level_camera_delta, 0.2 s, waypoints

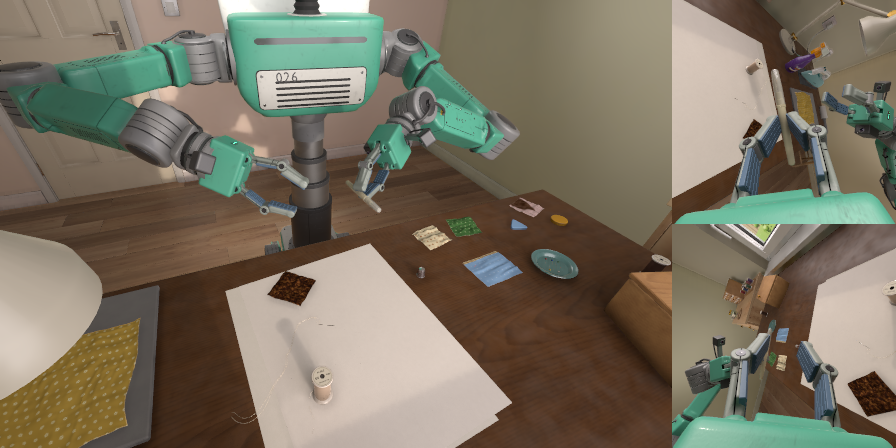R -58 260 413, 92 37 -16, -40 89 -23, 37. L 55 297 497, -49 43 -76, -47 -86 -19, 10. Base. Camera 527, 1 60 80, 100 -2 0

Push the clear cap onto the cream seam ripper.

R467501490497499506500 L498521498507502484499 B500500500
